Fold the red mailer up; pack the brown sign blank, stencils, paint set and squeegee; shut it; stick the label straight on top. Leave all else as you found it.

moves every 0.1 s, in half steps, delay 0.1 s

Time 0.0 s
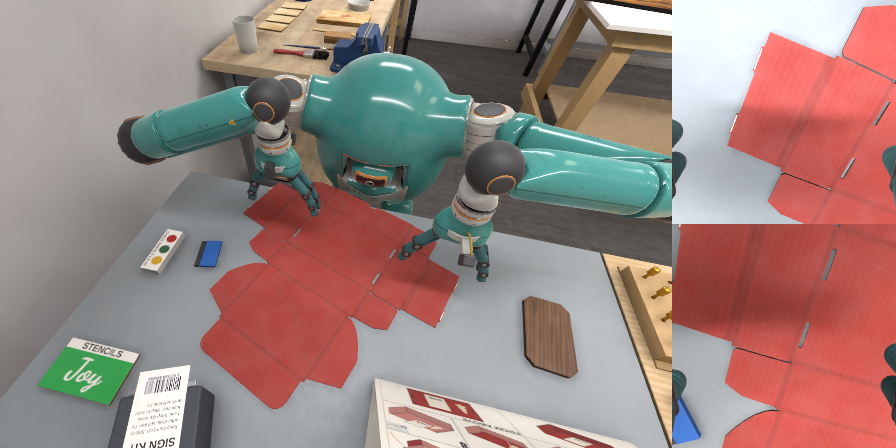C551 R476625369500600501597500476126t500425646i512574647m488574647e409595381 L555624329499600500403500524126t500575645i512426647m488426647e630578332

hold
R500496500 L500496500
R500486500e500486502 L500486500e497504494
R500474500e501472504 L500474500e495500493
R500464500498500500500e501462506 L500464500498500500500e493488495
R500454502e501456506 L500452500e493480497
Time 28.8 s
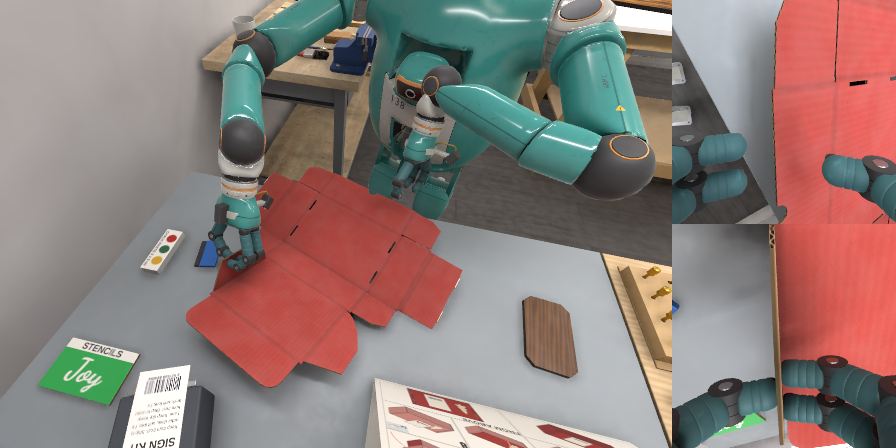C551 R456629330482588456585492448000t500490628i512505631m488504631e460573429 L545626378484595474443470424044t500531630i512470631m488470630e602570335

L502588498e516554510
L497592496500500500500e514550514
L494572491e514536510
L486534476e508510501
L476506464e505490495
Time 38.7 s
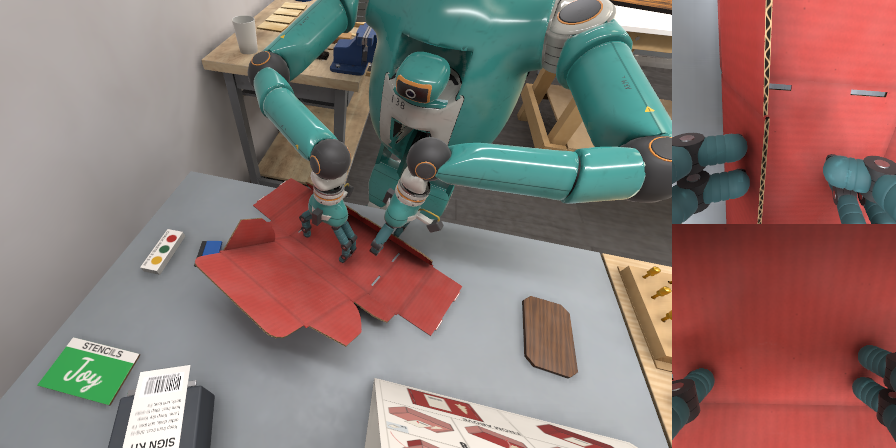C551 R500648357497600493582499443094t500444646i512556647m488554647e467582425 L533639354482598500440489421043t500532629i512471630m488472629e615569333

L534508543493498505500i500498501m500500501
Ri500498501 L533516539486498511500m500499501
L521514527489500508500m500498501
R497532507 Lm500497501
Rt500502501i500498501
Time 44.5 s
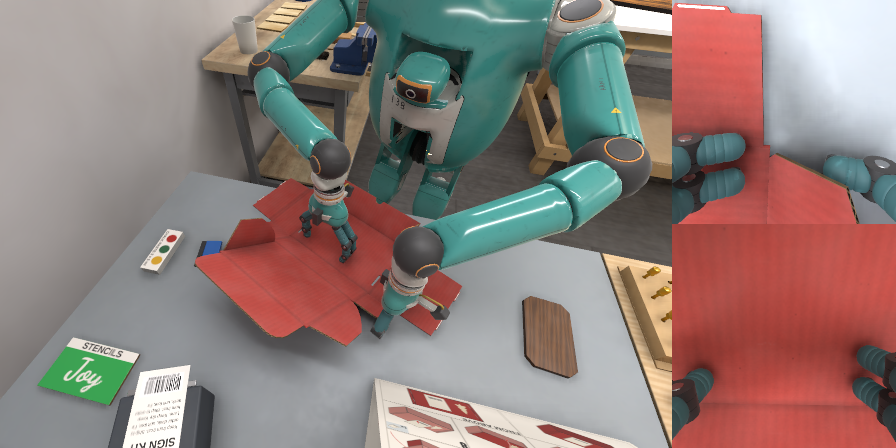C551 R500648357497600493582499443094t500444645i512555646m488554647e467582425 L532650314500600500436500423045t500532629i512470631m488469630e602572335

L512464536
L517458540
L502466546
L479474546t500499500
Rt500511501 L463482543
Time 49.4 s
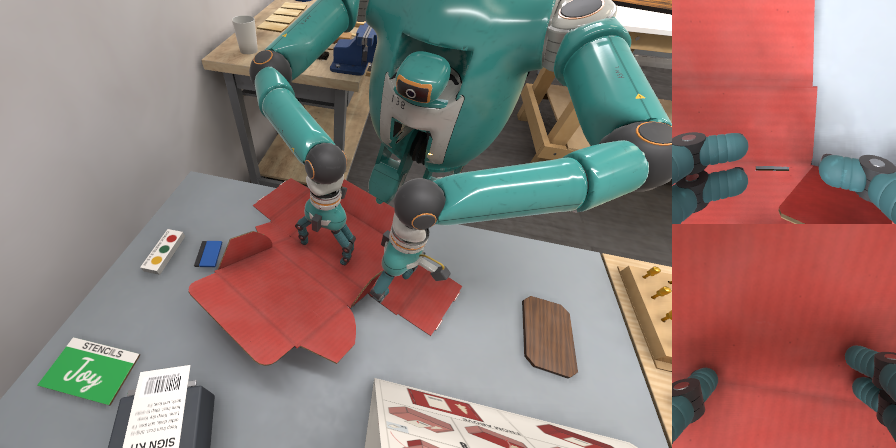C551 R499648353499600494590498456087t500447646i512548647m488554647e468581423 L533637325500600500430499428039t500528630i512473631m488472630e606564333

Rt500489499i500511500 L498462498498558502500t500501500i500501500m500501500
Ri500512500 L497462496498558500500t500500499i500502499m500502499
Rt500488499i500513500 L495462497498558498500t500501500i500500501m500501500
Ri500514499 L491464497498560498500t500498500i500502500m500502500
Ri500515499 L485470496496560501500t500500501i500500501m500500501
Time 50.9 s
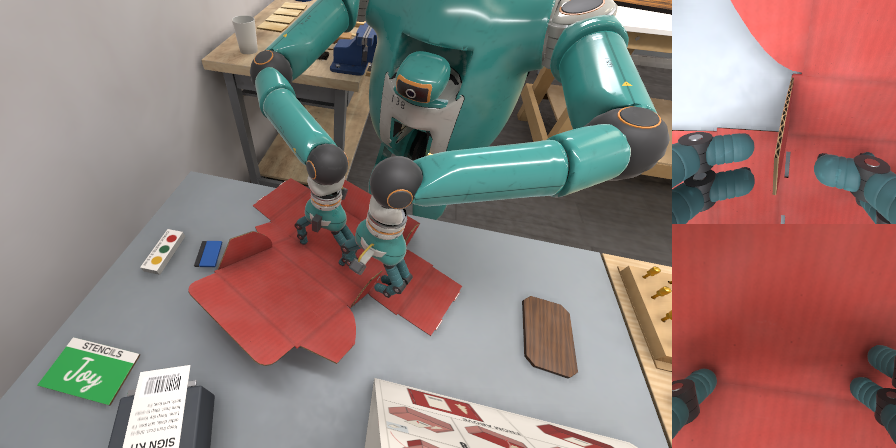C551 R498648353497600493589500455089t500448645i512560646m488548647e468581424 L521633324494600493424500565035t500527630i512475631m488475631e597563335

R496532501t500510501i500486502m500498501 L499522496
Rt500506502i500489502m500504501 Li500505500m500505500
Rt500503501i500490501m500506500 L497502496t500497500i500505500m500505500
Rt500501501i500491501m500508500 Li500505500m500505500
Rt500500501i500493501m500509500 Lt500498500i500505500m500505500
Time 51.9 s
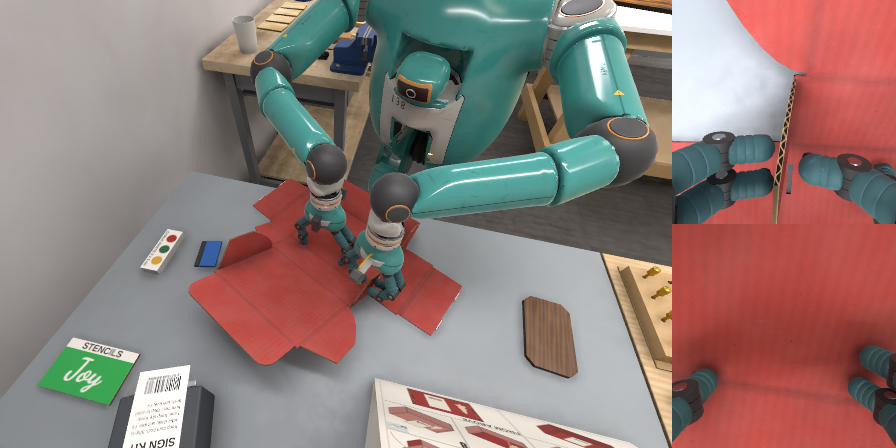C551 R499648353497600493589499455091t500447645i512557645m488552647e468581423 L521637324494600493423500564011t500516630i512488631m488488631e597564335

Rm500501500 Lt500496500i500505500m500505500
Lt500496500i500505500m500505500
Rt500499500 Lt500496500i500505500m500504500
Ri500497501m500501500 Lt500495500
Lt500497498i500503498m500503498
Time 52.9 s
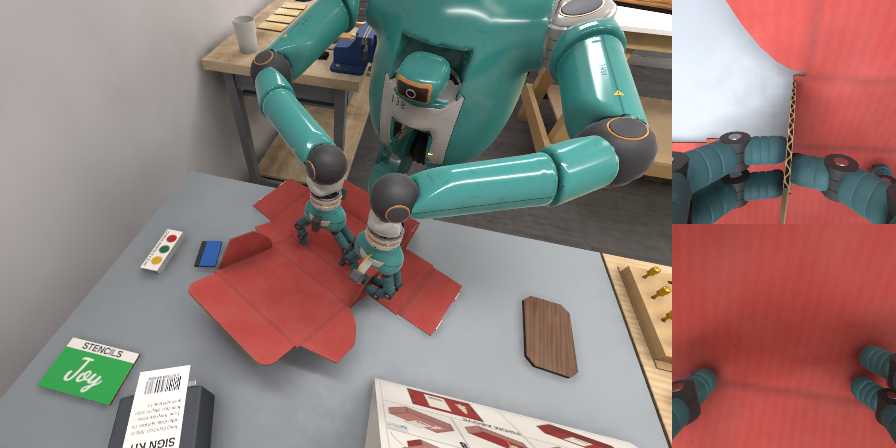C551 R499648353497600493589499455091t500446645i512557645m488553647e468581423 L521637324494600493424500564000t500510629i512495630m488495630e597564335

hold
hold
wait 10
R492520503
R495508507500500498500
R502502514500512498500
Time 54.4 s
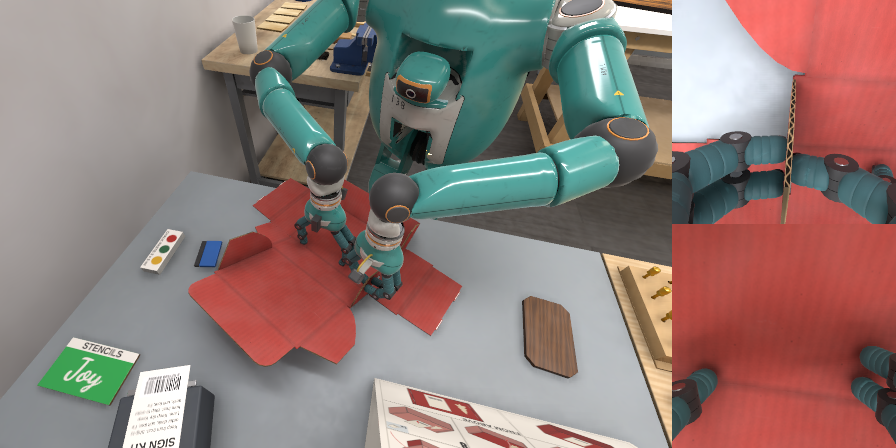C551 R499648353497600494589500455091t500447645i512557646m488553647e468581423 L521637323494600493424500565000t500510629i512495630m488495630e597564335

R512496522500524498500
R517492528502530498500 L504500499500494500500
R516490524502528500500m500501500 L508502499500490500500
R508496511 L508506497502488500500
R499502496502496500500 L508508499502488498500
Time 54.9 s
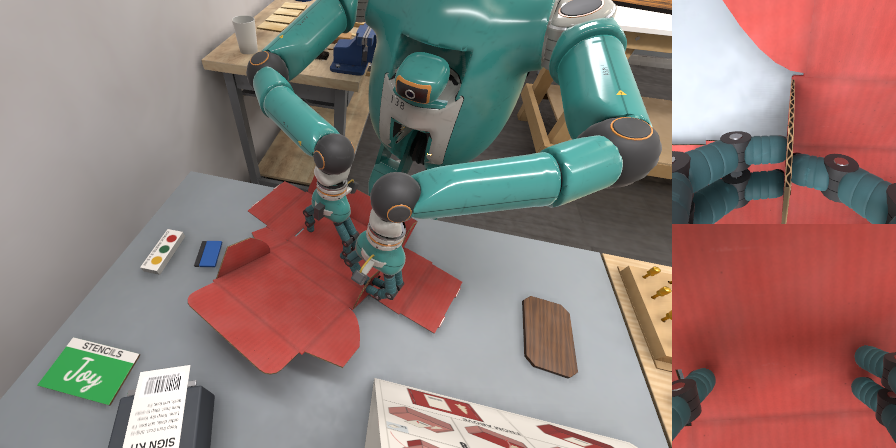C551 R502646359496600495578500437092t500445646i512554646m488554647e466582426 L521636323494600493420500561000t500510629i512495630m488495630e598564335

R494504489502488500500 L508504499500486498500
R494504489500486500500 L508504499500488500500
R494504489500486498500
R496504490500488498500 L502504502502498500500
R497504494500494500500
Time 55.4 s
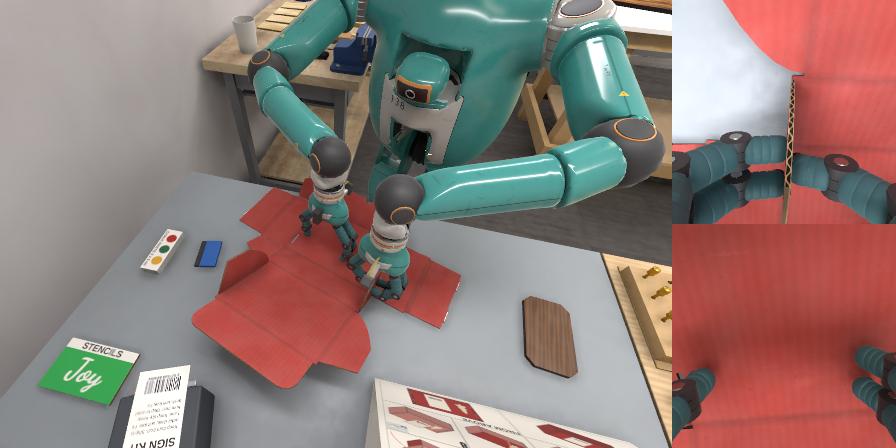C551 R500646356497600495584499445092t500445646i512554646m488554647e467581424 L523637322495600492415500553000t500510629i512495630m488495630e599564335

hold
hold
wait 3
R500504502 L502504502
hold
R500504500 L502504502
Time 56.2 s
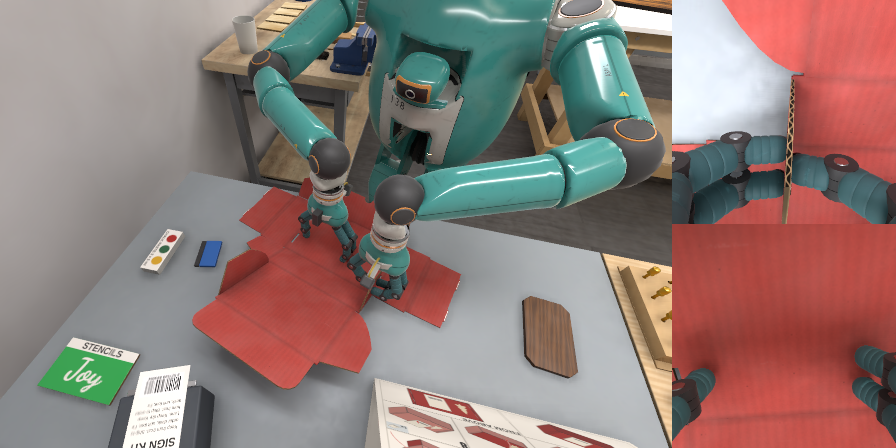C551 R500646355497600495585500447092t500445646i512554646m488554647e467581424 L523637323495600493415500553000t500510629i512495630m488495630e599564335

hold
hold
R504504497500498500500
R505506495498496500500
hold
hold
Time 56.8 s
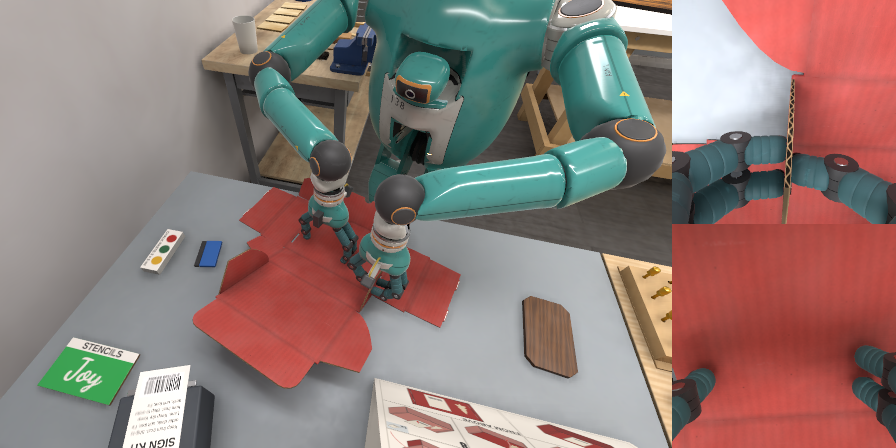C551 R500647355497600494586500448092t500445646i512554646m488554647e468582424 L523637323495600493415500553000t500510629i512495630m488495630e600564335

R502502500
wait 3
R500498498
hold
hold
R500500500
hold
hold
R500504500
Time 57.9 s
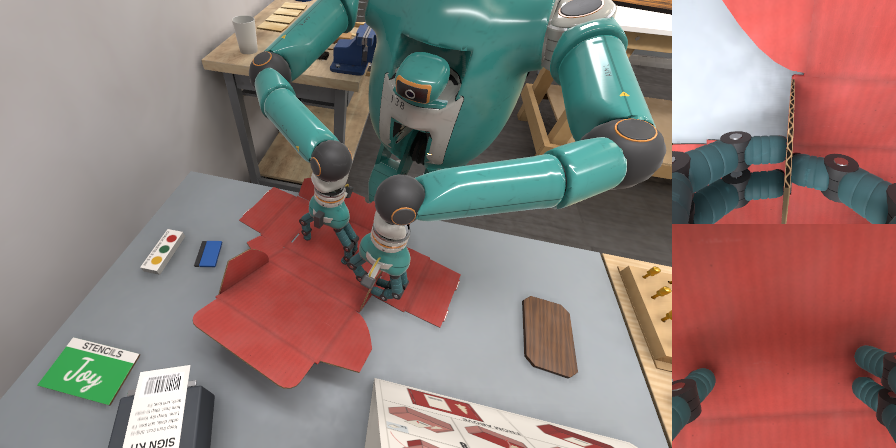C551 R501647355497600494586499448092t500445646i512554646m488554647e468582424 L523637323495600493415500553000t500510629i512495630m488495630e600564335

R500508500
R500514500
R500514500
R498520500
R498524500i500501501
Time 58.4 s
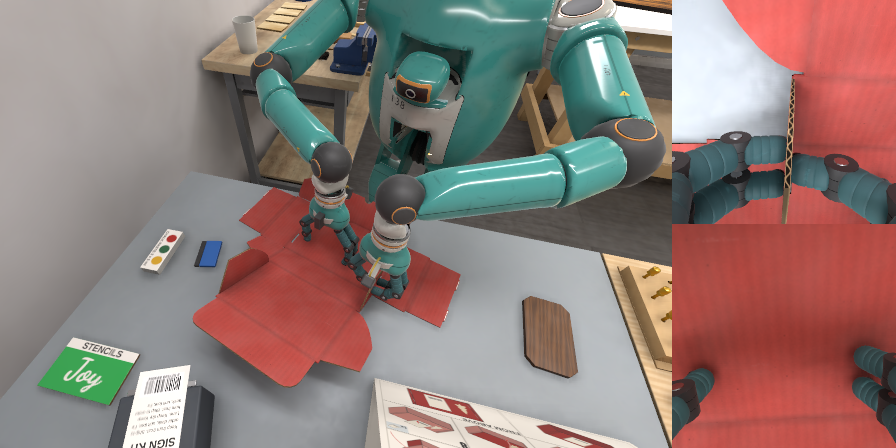C551 R501648354497600493586499448092t500444645i512553646m488554647e468582424 L523637323495600493415500553000t500510629i512495630m488495630e600564335

R498526500t500501500
R496526503
hold
Rt500502501i500503502
hold
R496528503 L505502505496498501500
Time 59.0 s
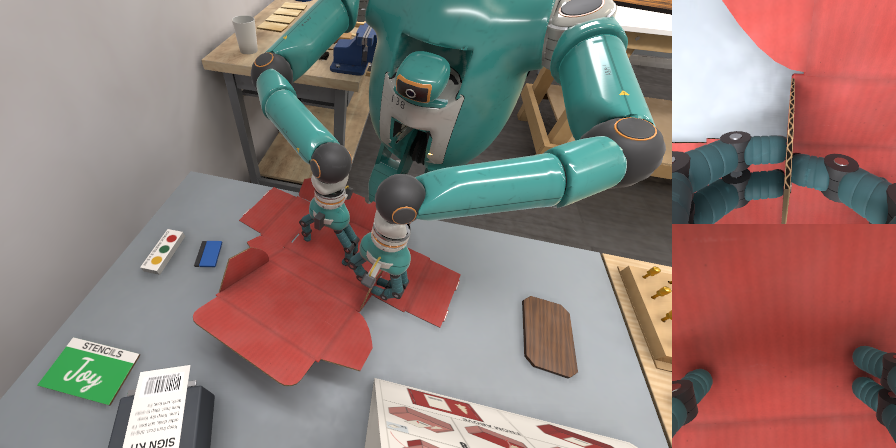C551 R501648354498600493586499448093t500443645i512553646m488554647e469582424 L524637323495600493415500553000t500510629i512495630m488495630e600564335

R496530503t500503501i500504501 L513502520490498504500
R496532503 L521504529485498509500
L524510533478498514500
R496530503 L522516533474500514500
Rt500503502i500505501 L521522531474500514500e528504497
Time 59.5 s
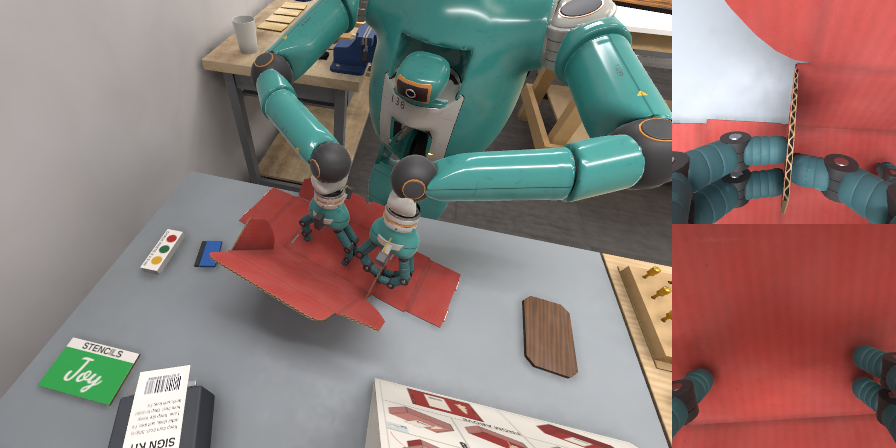C551 R501648354498600493586498448093t500444645i512553646m488554647e469582424 L528638330485596475415500552000t500510629i512495630m488495632e609564333

Rt500504502 L521526527474500516500
L519532527472500517500
Ri500505501 L513528520480498512500
hold
L502504500500500500500
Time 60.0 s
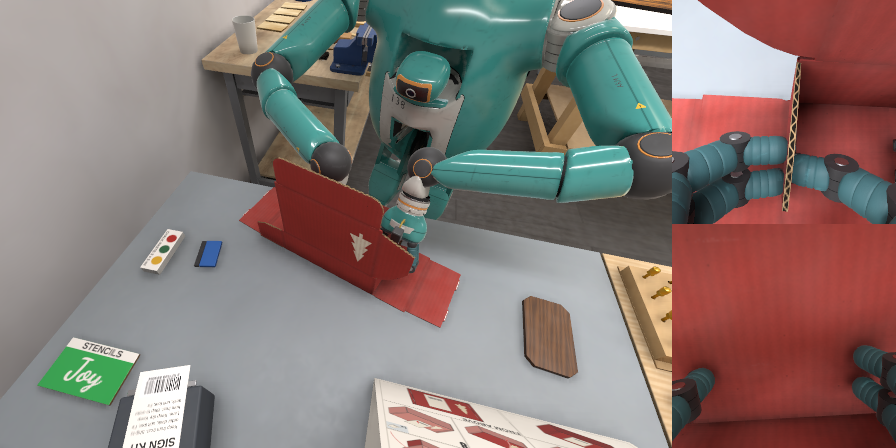C551 R501648354497600494586499448092t500445646i512553647m488554647e469582424 L531643336474586457414500552000t500510629i512495629m488495632e612568333

Ri500505501
hold
Ri500506501 Lt500488492i500509496
Rt500503500i500506500 L502510500504500497500t500490494i500507497m500510492
L502516500506500497500t500491495i500506498
L502522498507498495500t500492495m500509493
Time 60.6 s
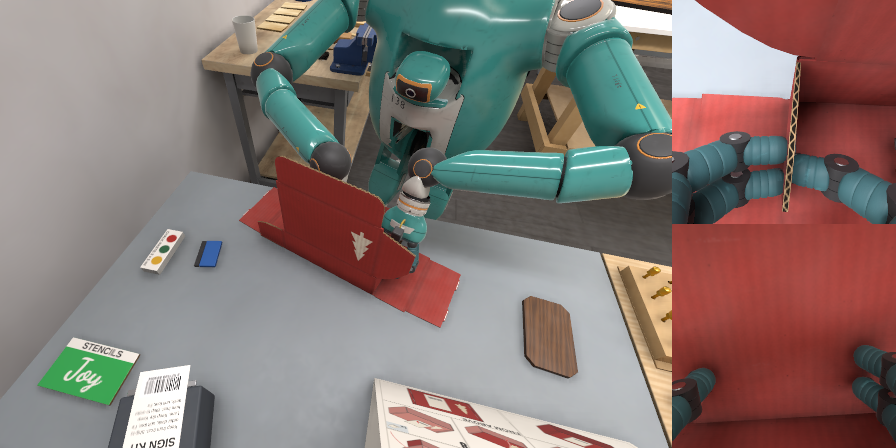C551 R501648354498600493586499448092t500445646i512554647m488554647e469582424 L531643336474587458415500552000t500510629i512495630m488495632e612568333

L502522498507498495500t500493496i500505498
R500530500 L502522498i500505499m500508494
R500532500 L502520498504500497500t500494498
Li500504499
Rt500502501 L502518498m500508496
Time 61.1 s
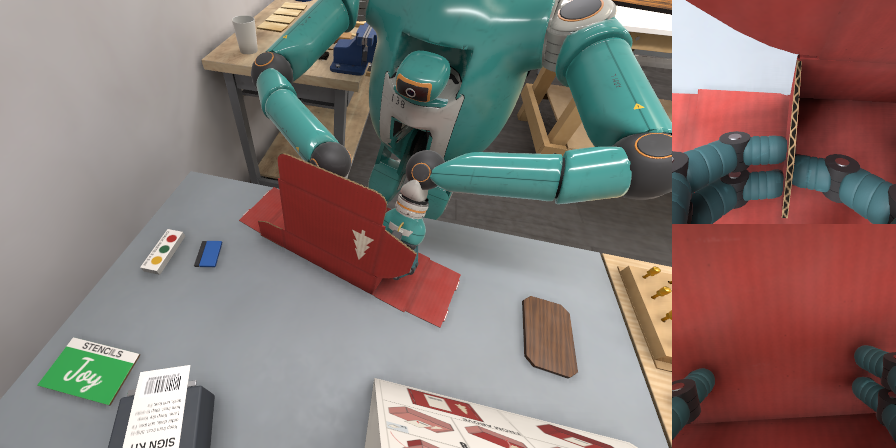C551 R501648354498600493586499448092t500445645i512554646m488554647e469582424 L531644336476588460415500552000t500510628i512495630m488494630e612569334

Li500505498m500508495
L502520498t500489495i500508496m500512493
L502522498t500488494i500510495m500513492
Lt500487493i500511494m500512494
L502524498
hold
Ri500507501
hold
L502526498
Ri500507500
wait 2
R498490500t500509500i500496500m500493500
R498446500t500513497i500489498m500489498
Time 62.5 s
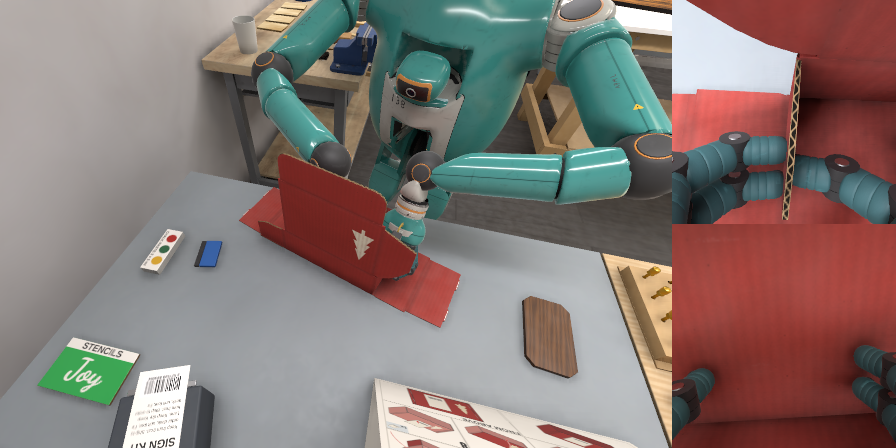C551 R501648354498600493586499448092t500445645i512554647m488554647e469582424 L531645336475588460415500552000t500510628i512495629m488494630e612569334

R499404494i500489500m500489497
R500400500498500502500t500506496i500488494m500488490 L504520499
R502424502484500513500t500503496i500485485m500487485 L504522499
R504446499469502523500t500506492m500489487 L504524499
R504456499464502528500t500507490i500494491m500496493 L504526499
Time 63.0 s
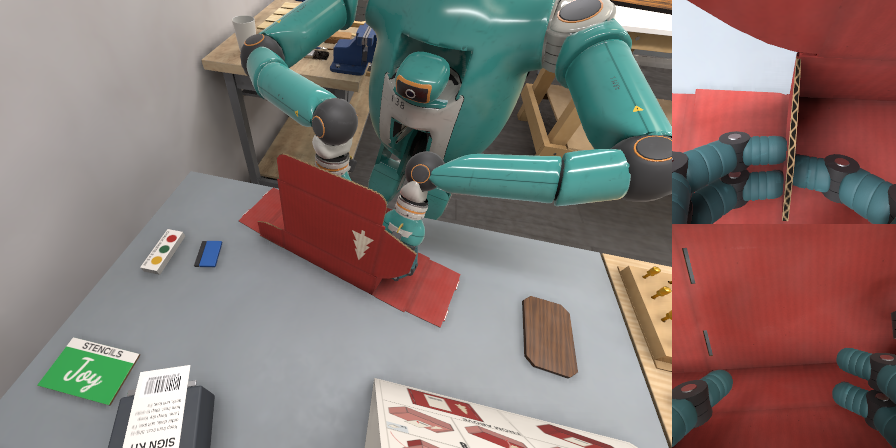C551 R501626354490598484586500448059t500459641i512535638m488534635e463571424 L531645336476588460415500552000t500510628i512495629m488494630e612569333

R504456499463502531500t500509490i500498496m500498498 L504528499
R506456499463502531500t500509498i500497500m500497499
R504456497462504529500t500496504i500499499m500499500 L504528499
R502458498462504529500t500498500
R505462495464502528500t500500497i500500499m500500499
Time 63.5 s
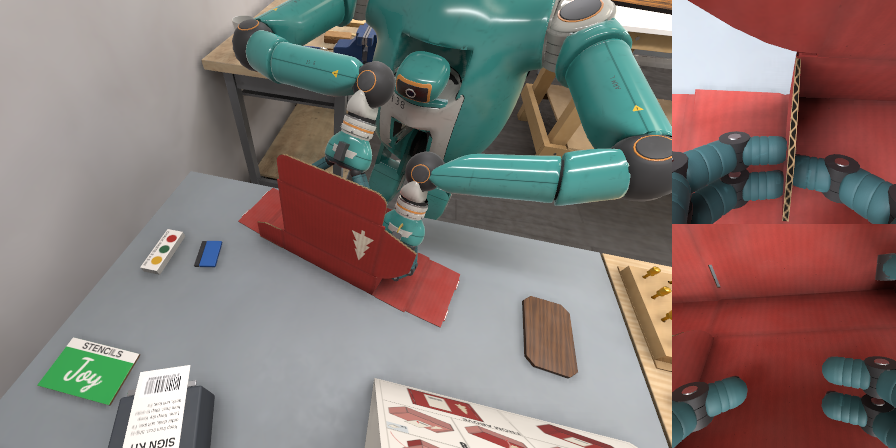C551 R501611354464579451583504445046t500467635i512530631m488530631e462566425 L531645336475588460415500552000t500510628i512495629m488494630e612569334

R518478477479500518500t500507496i500495498m500495498
R532496458t500501498i500500499m500501500e536494462
R534504450t500500498i500501500e542494459
R530504450m500503501
R508500452t500500499
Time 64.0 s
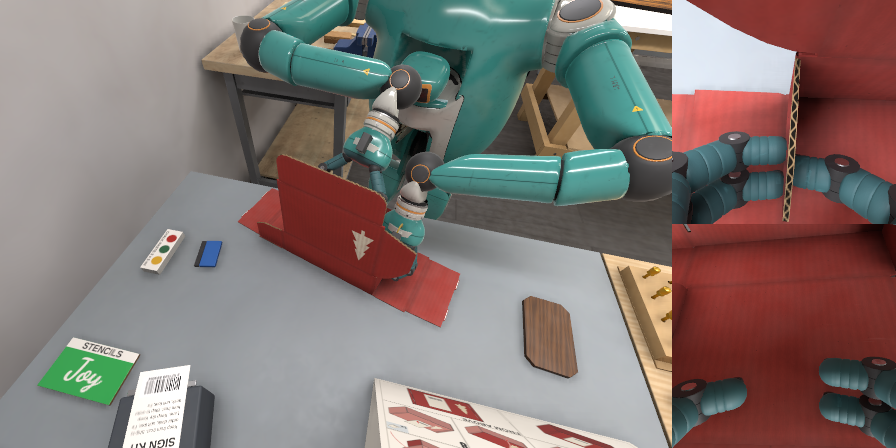C551 R508607345455568442583506444044t500468630i512529630m488530631e471565416 L531645336475588460415500552000t500510627i512495629m488494629e612569333

R484496454
R471498450505500495500
R469502446511500492500
R466508445515500491500
R464516443514500489500
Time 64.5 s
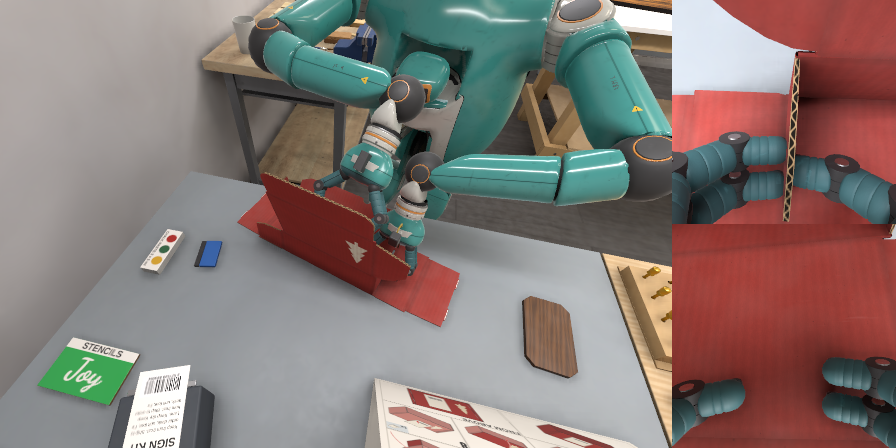C551 R504606333457571445583506444044t500469629i512530630m488530630e473563414 L531645336475588460415500552000t500510627i512495629m488495629e612569333

R460526444514500489500
R455538447516500489500
R448550454518500489500
R443562463520500487500
R443572473520500487500
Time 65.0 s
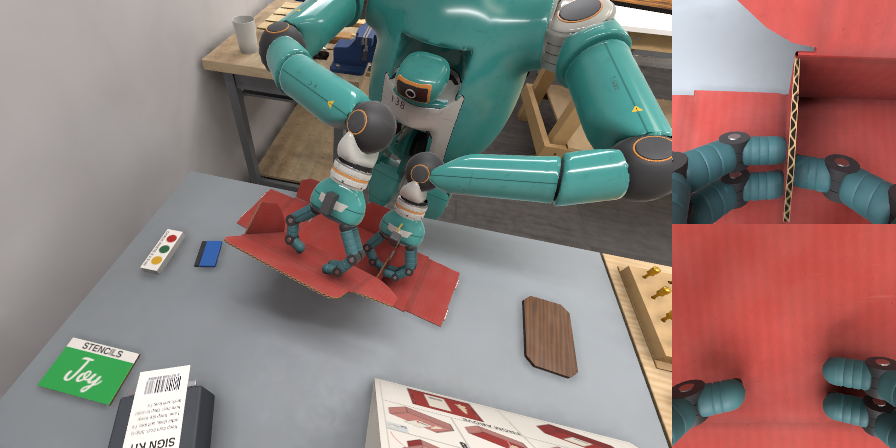C551 R493614320465583457583507445045t500469629i512530630m488530630e479564410 L531645336475588460415500552000t500510627i512495629m488495629e612569333

R446578483520500487500m500501501
R454582493520500488500m500500501
R462580502518500489500
R472566505515500491500i500500501m500499500
R486546502511502494500
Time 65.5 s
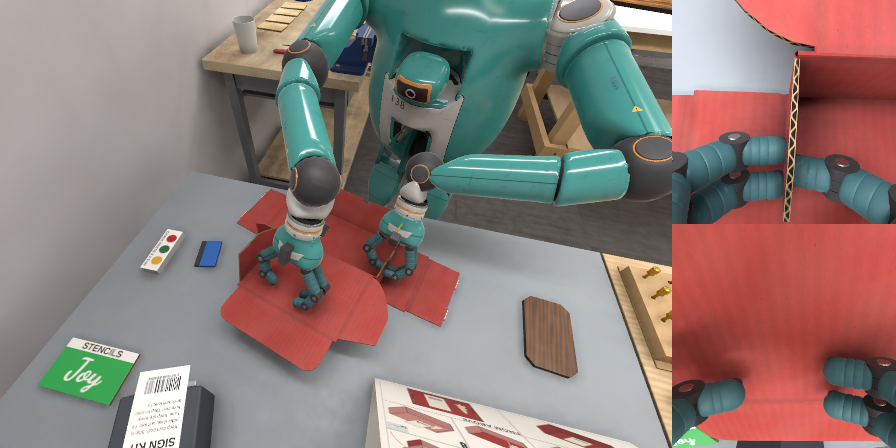C551 R481634317476593474584507447045t500469629i512530630m488531631e490570406 L531645336475588460415500552000t500510627i512495629m488495629e612570333

R498532498508502497500
R500524502504500499500e572492482 L506526499
R500516502i500501501e537498492
R498506500e510500498
Re502502500
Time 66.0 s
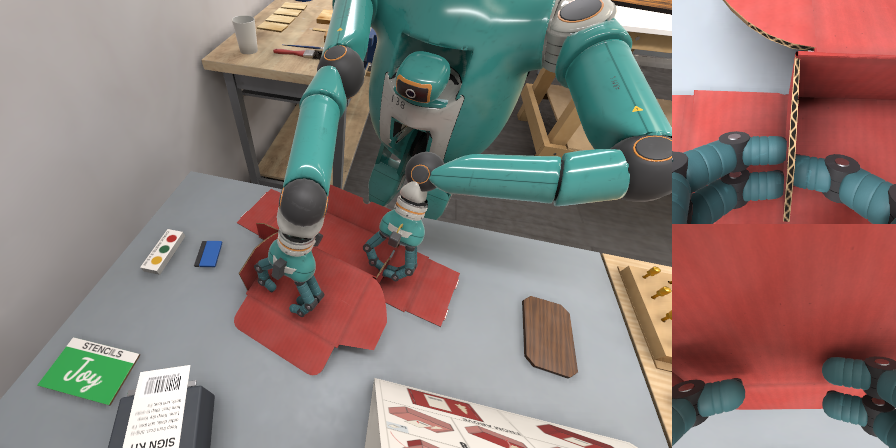C551 R479642318479596480584507447045t500469629i512530631m488530631e507569401 L531645336475588460415500552000t500510627i512495629m488495629e612569334

hold
hold
R498504500502494500500e449512513
R495504509504486501500e405522528
R491504518504484501500e414520531
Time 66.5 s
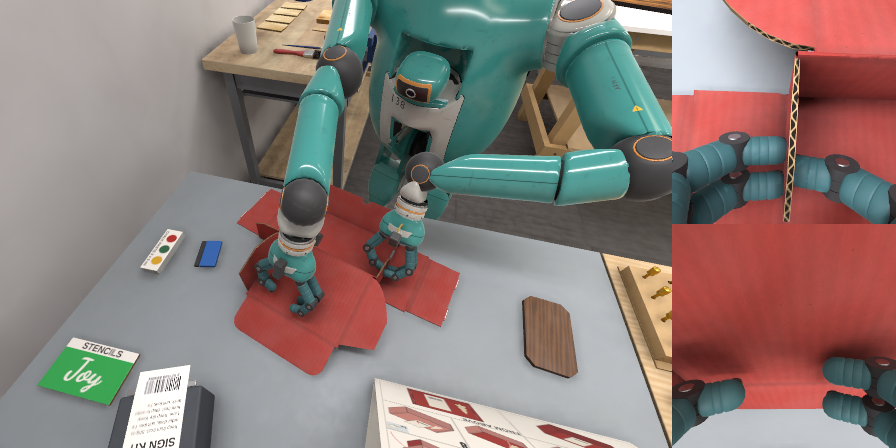C551 R479642318479596480585508448045t500469629i512530631m488530631e503570402 L531645336475588460415499552000t500510627i512495629m488495629e612569334

R491506520504482501500e440514526
R490506524505476503500e444512530
R489508530507470503500
R488510535507466505500
R486512539509464505500
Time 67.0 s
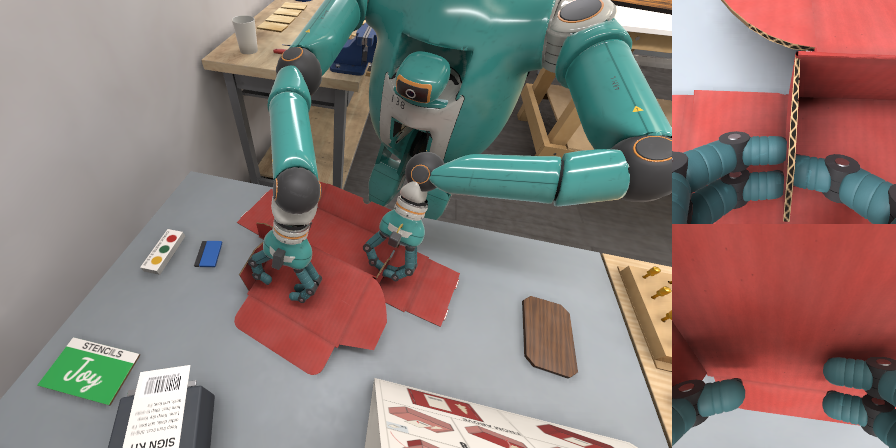C551 R477641325482596478595511470045t500469629i512530630m488530631e481574412 L531645336475588460415500552000t500510627i512495629m488495629e612569334

R486514539509464505500
R486518539509464505500i500502502
R485520541509464507500
R485520543509464507500i500503503
R485522543510464509500i500503503 L505524495
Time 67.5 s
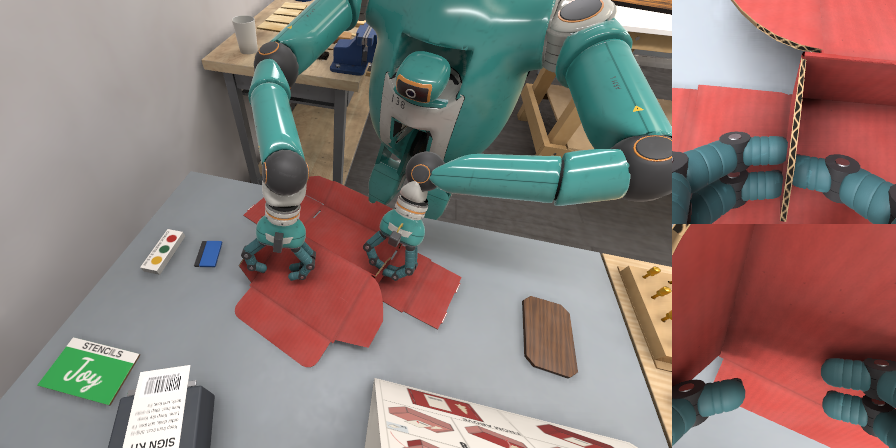C551 R475640334486597478599515502044t500469629i512530630m488530631e470575420 L531645336475589461415500553000t500510628i512496629m488494630e612570334

R483524543510462509500
R485524543510462509500 L503518495
R485524543508462511500i500502503 L503520493
R485526543508462511500 L503522493
R483528543508462511500i500505503
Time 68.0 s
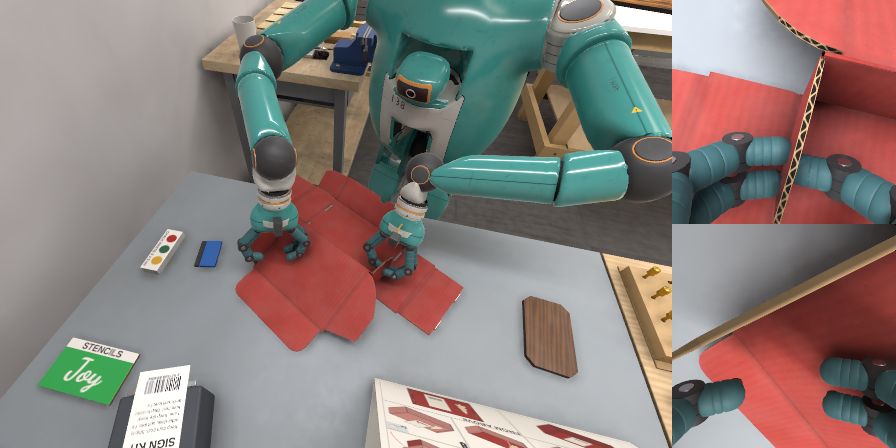C551 R472640343490597480593517534043t500469629i512527630m488530631e462574427 L531646337475589461415500553000t500511629i512497629m488492631e612570334

R483528545508462509500i500507503e469498536
R486530547508462509500i500510503 L503524493
R485528543506462509500i500512503
R485528545506462509500i500514504
R483528545506462509500i500514504m500502500
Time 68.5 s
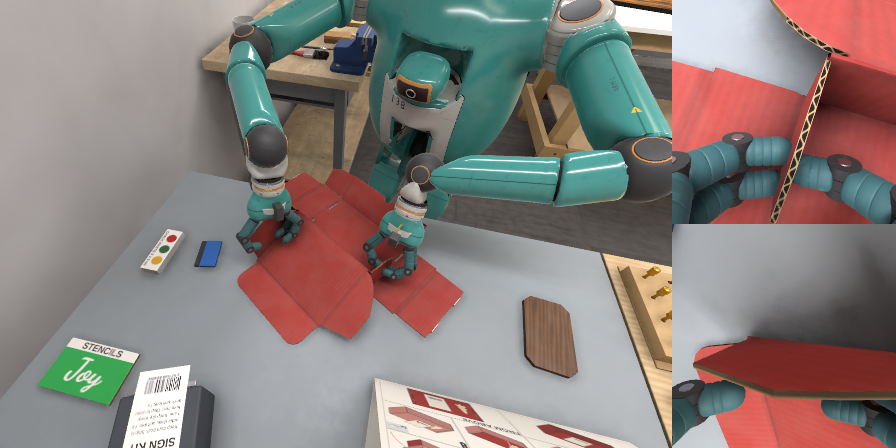C551 R469641351492598483578517560041t500469629i512524630m488529631e457572432 L531646337475589461415499553000t500511629i512497629m488491631e612570334

R479528546506462511500i500513503
R476528549506462511500
R486526547503462508500m500504501
R504526558503474506500i500504500
R523524567i500495498m500510504
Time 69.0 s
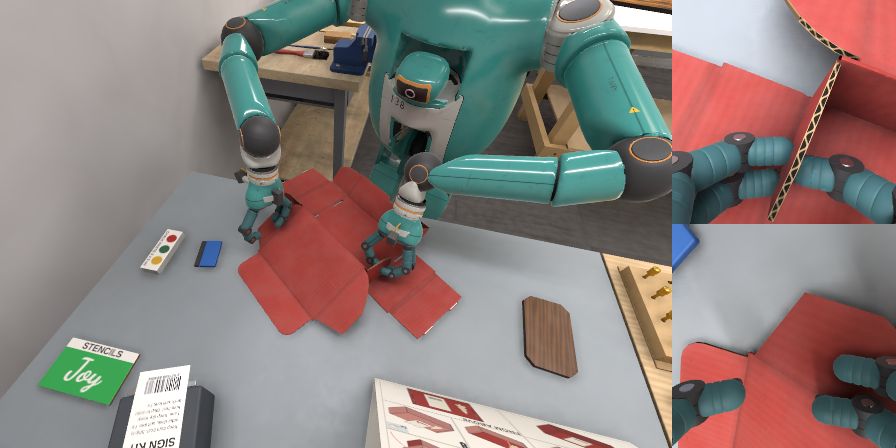C551 R465642363493599486552516584045t500469629i512538633m488523628e450571443 L530646337475589461416500554001t500512628i512498629m488491632e611570334

R546524559i500492497m500512504
R565524540m500514506
R573520514m500514506 L507524493
R576510493m500508503 L505526495
R575510477m500504501
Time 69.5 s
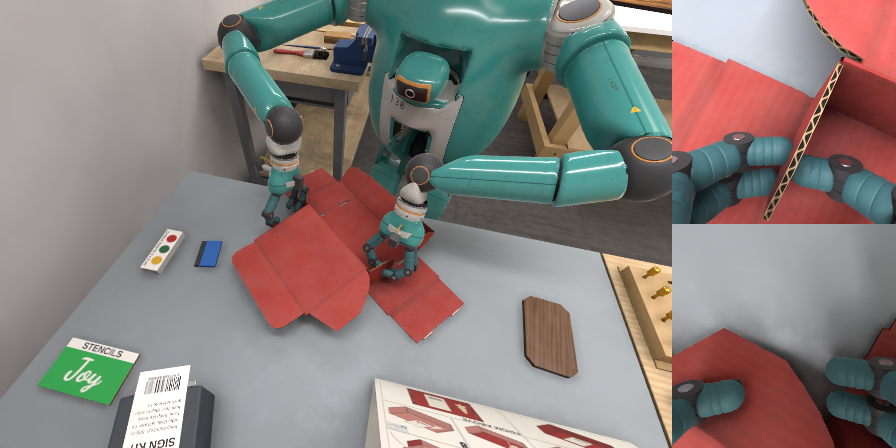C551 R478645374491599485550517585048t500468628i512531630m488536633e449573446 L532646335476589460415501553001t500511628i512496629m488489632e612570333

R571510466m500501499
R568512456t500502501m500498498
R563514453m500496498 L488522510
R539506455t500505500m500496499 L493520505
R526498461m500495499
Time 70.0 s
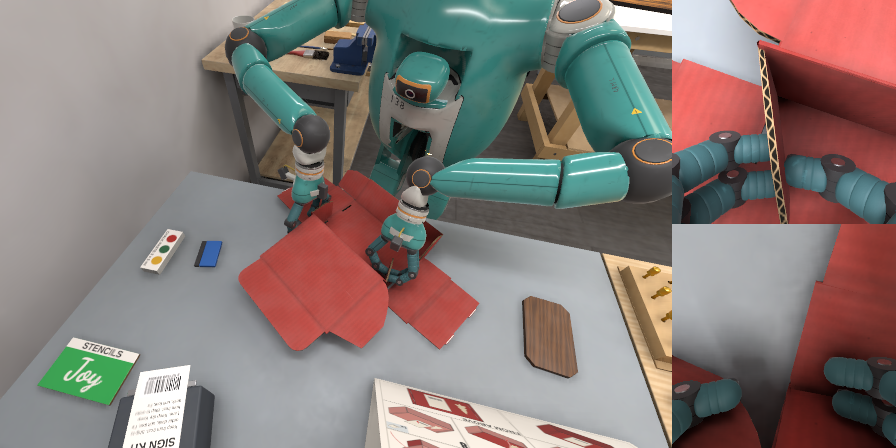C551 R489646367492599485553517583050t500467630i512531630m488536632e455576436 L532647334477589460414501551001t500508628i512487633m488494631e613571333

R522500472t500503501m500494499 L492520512
R518500485m500492498 L492522513
R504500513t500502500m500491498 L492524513
R489502542m500490497
R469502546m500496499 L494522511
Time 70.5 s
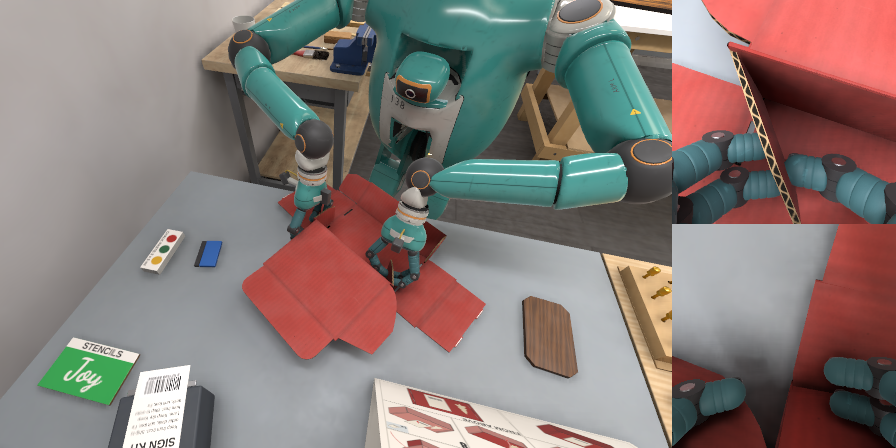C551 R489646367492599485551517585044t500469631i512531630m488530631e453575439 L532648334477588459413500550002t500509628i512486633m488494631e612571334

R455504536t500501499m500501500 L495522509
R450504529t500500499e478484536 L497522507
R448504527 L499524506
R448502529508500497500t500499499 L499526506
R447504535517500491500t500498500
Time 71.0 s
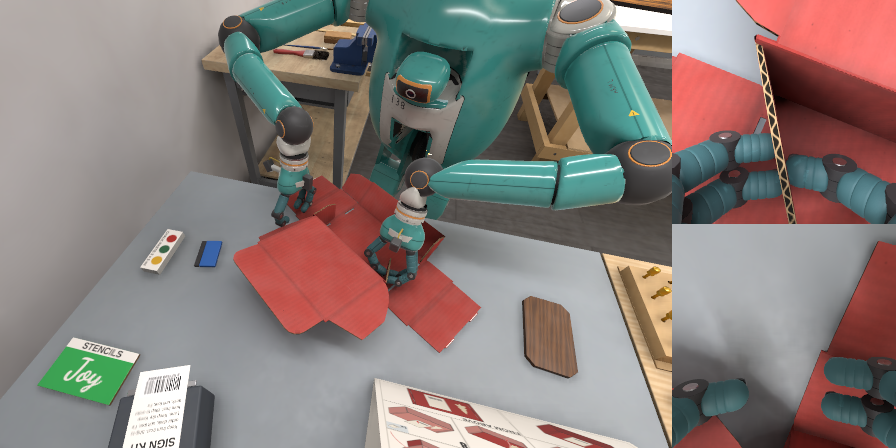C551 R477646377492599486549516586043t500470629i512531630m488530630e447571450 L532648335476588460414500551000t500509628i512489633m488494630e612571334

R445502538520500488500
R450504539520500488500
R482508552513500492500
R517514566
R535516573
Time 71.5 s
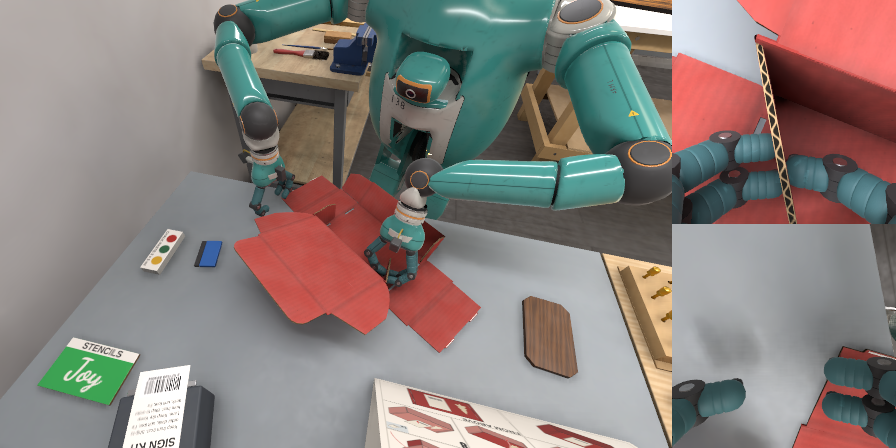C551 R467646388501600500550500587045t500469629i512531630m488530630e444569456 L532648335476588460414500551000t500509628i512489633m488494630e612571334

R536514569 L499524506
R540512534
R543510493
R546506472
R541504469
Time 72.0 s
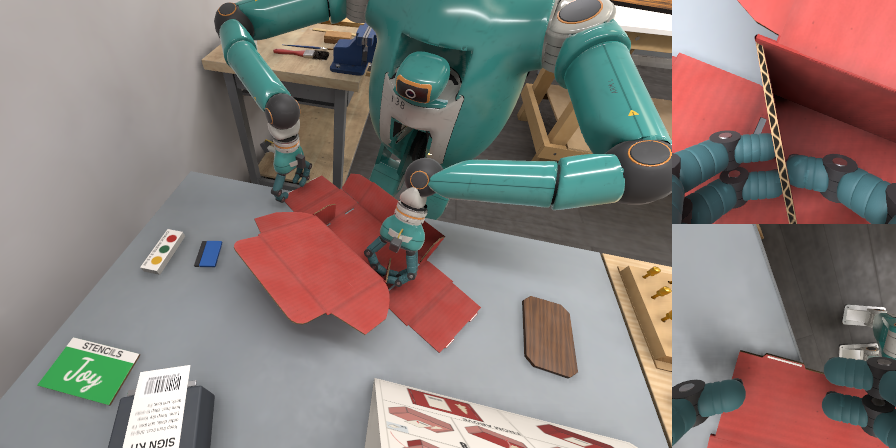C551 R479649399501600500550500587045t500469629i512531630m488530630e443572460 L532648335476588460414500551000t500509628i512489633m488494630e612571334

R511490466
R476474464 L497524507
R475468458
R494472452
R518474450
